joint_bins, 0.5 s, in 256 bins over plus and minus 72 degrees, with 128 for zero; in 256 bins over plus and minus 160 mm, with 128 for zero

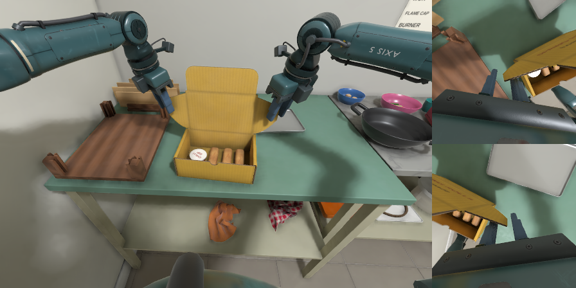R joints 108 48 -99 93 -83 80 -161, 537 -231 153, 22 10 -97, 43 -90 0, 30. L joints 104 15 -102 55 110 -78 -16, 619 75 152, 14 -20 -97, -81 -58 1, 30. Torso joints 315. Base. Head -7 41. Camera 113 -10 431, 75 -9 -66, -12 -99 0

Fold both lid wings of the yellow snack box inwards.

131 125 125 135 124 128 161 62 132 130 125 142 123 132 163 61 127 128 128 128 128 128
